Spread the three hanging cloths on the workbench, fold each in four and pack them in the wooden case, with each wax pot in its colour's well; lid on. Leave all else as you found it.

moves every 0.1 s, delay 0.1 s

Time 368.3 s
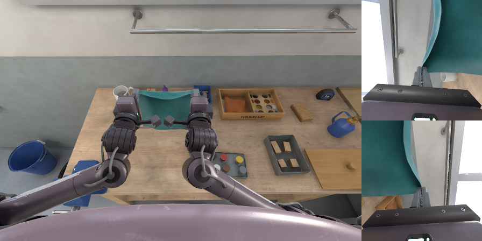C556 R513607357500524597500403524002e571623254 L461607357500524597500597476002e393601256 E500556

R493513513484500500500 L492513512483500500500
R494513511484500500500 L494513510485501500500
R494513510485500501500 L496513510485501500500e512516489
R494514511485500501500 L495514511485500500500e535538487
R495515511484500500500 L494517510484500501500e557549489
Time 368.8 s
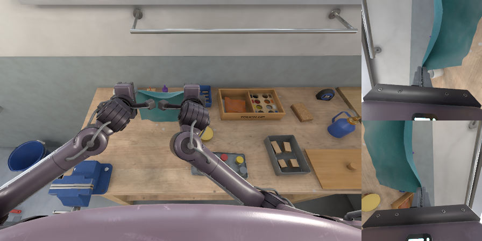C556 R509616365500552586500414552002e558621263 L457615365500551586501586449002e397605253 E500556

R496518510483500500500 L494520509483500501500e571547497
R497521505484500500500 L495522504483500500500e569535503
R497524495486500500500 L497525495485501500500
R498525486489500500500 L498526486489501500500
R499526479492500500500 L499526479492500500500
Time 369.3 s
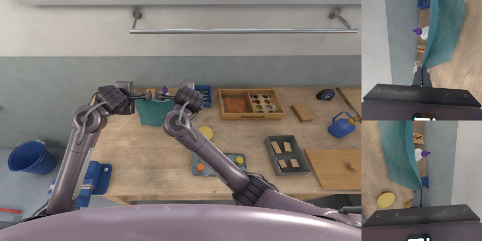C556 R506628365500573568500432573002e551618269 L453629364500574568501568426002e426622249 E500556

R500526476494500500500 L500525477494500501500
R500525476496500500500 L501525477496500501500
R501526478 L502526478498500500500
R501526478498500500500 L501526478499500500500
R501525477 L501525477498500500500
